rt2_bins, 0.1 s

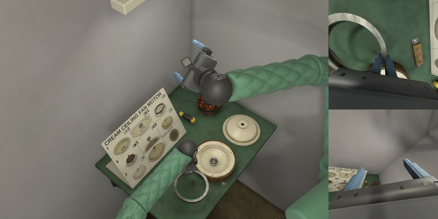R 659 41 1617, 89 -35 -31, -2 -69 72, 110. L 613 78 939, 1 0 -100, 87 -50 1, 11. Camera 117 604 2392, 46 -39 -80, -68 -73 -4

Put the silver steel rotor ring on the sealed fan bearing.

0 128 128 128 128 128 128 0 131 110 132 128 128 128 254
